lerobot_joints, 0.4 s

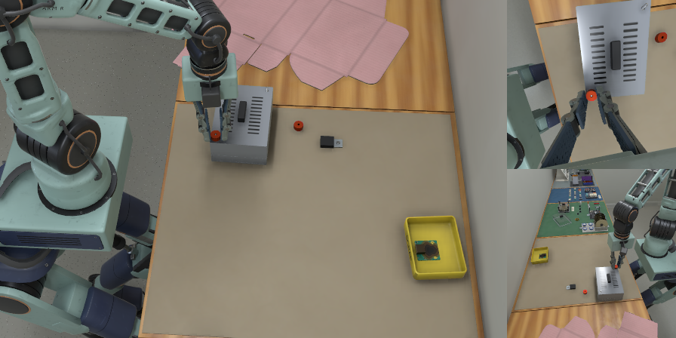R joints -60 -9 -33 137 -6 50 -66, 284 117 93, 0 0 -100, 99 13 0, 20. Torso joints 238. Base. Camera 417 -712 1176, -4 56 -82, 100 6 -1
{"j1.pos": -60.1, "j2.pos": -8.6, "j3.pos": -32.8, "j4.pos": 137.2, "j5.pos": -6.4, "j6.pos": 50.1, "j7.pos": -66.0, "grip.pos": 14, "t1.pos": 237.8, "forward.pos": 0.0, "left.pos": 0.0, "turn_left.pos": 0.0}

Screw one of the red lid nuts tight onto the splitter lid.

{"j1.pos": -52.7, "j2.pos": -8.1, "j3.pos": -26.0, "j4.pos": 137.3, "j5.pos": -4.8, "j6.pos": 49.8, "j7.pos": -18.4, "grip.pos": 13, "t1.pos": 237.8, "forward.pos": -0.2, "left.pos": 0.0, "turn_left.pos": 0.0}
